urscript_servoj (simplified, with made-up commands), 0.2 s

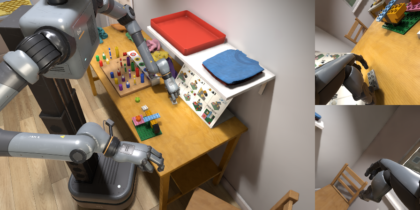R joints -50 53 32 129 -140 25 -153, 419 -413 377, 47 -6 -88, 87 -15 47, 44, tips 17 16 124, 26 77 125, 6 77 125, -13 40 67. L joints 25 56 -80 79 39 1 -2, 481 266 32, 20 8 -98, -52 85 -4, 34, tips 17 -11 111, 27 -81 113, 6 -44 75, -13 -40 67. Torso joints 852. Base. Camera 465 -776 1045, -5 69 -72, 100 8 1
right: servoj([-0.8807, 0.9244, 0.5532, 2.2570, -2.4359, 0.4317, -2.6752])
right: rq_move(137)
right: set_thumb([0.017, 0.016, 0.124])
right: set_index([0.026, 0.077, 0.125])
right: set_middle([0.006, 0.077, 0.125])
right: set_ring([-0.013, 0.040, 0.067])
left: servoj([0.4294, 0.9703, -1.3939, 1.3867, 0.6761, 0.0194, -0.0412])
left: rq_move(164)
left: set_thumb([0.017, -0.011, 0.111])
left: set_index([0.027, -0.081, 0.113])
left: set_middle([0.006, -0.044, 0.075])
left: set_ring([-0.013, -0.040, 0.067])
set_torso([0.852])
set_base([0.000, 0.000, 0.0000])

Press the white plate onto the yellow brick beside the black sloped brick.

right: servoj([-0.8818, 0.9239, 0.5562, 2.2605, -2.4347, 0.4339, -2.6746])
right: rq_move(136)
right: set_index([0.027, 0.077, 0.125])
right: set_ring([-0.013, 0.041, 0.066])
left: servoj([0.4933, 0.9531, -1.4677, 1.3322, 0.7128, 0.0558, -0.0238])
left: rq_move(163)
left: set_thumb([0.017, -0.011, 0.112])
set_base([0.000, 0.000, -0.0001])
